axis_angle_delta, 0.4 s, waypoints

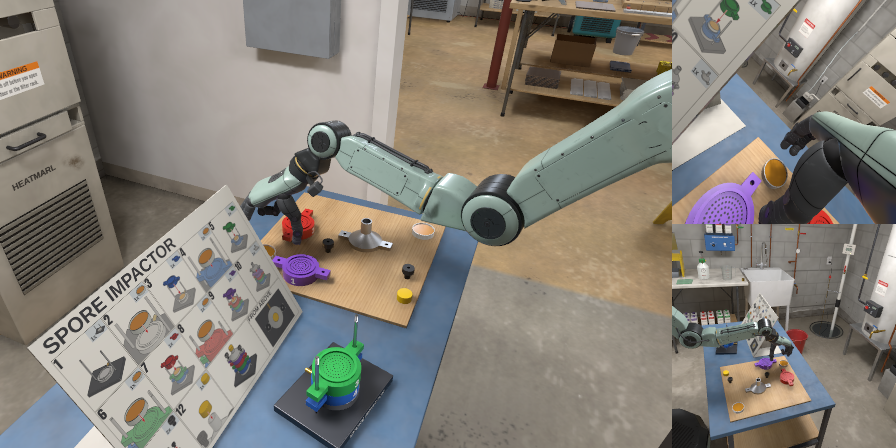R 646 404 879, -1 -1 -100, 58 81 -1, 89, tips 19 2 149, 30 110 150, 8 110 150, -13 48 80. Base. Camera -191 699 1520, 72 -39 -57, -46 -89 3

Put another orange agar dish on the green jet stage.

position: 2.5 1.5 -1.5; rotation: 0.20 -0.46 -0.87 1.5; gripper: 8.9; thumb: 0.0 0.0 0.0; middle: 0.0 0.0 0.0; ring: 0.0 0.0 0.0
base: 0.0 0.0 0.0
